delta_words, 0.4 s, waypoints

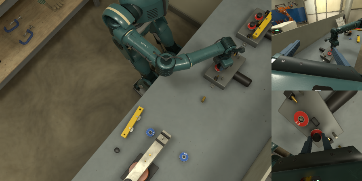R 297 1346 647, 0 100 0, 38 0 -92, 32. L 435 1063 958, 8 16 -98, -94 34 -2, 110. Base. Camera 1438, -10 93 36, 99 11 0

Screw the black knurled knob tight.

R right 0 ccw 52 L right 0
